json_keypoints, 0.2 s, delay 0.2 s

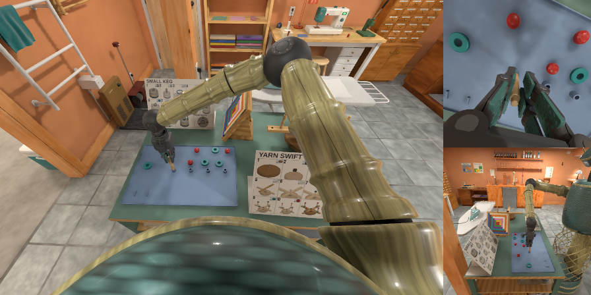R 597 284 911, 0 -1 -100, 11 -99 1, 15. Base. Head 3 50. Camera 127 4 1563, 64 4 -77, 6 -100 0
{"arm": {"points": [597.1, 284.5, 1030.7, 595.3, 301.1, 910.6, 599.1, 266.4, 910.8]}, "base": [0.0, 0.0, 0.000], "head": [0.057, 0.875]}

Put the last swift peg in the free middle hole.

{"arm": {"points": [597.4, 282.6, 1066.3, 596.2, 296.2, 946.2, 599.4, 267.4, 946.4]}}
